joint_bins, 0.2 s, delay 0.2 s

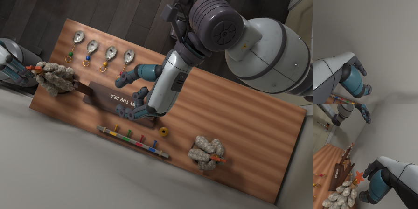R joints 50 55 -13 77 108 -79 -64, 720 -471 273, 17 34 -93, 42 82 38, 49, tips 22 24 153, 34 92 155, 9 93 155. L joints 85 28 -51 121 35 -86 114, 696 -88 549, 33 -74 -59, -92 -40 -1, 20, tips 22 -30 154, 23 -87 155, 9 -54 93. Torso joints 524. Base. Camera 730 10 1166, -7 -3 -100, -36 93 0

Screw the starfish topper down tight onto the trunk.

140 130 117 133 117 118 137 59 128 130 128 128 124 128 128 127 128 128 128 128 128 128 128 128 43 128 128 128 128 128 128 128 128 128 128 128 128 128
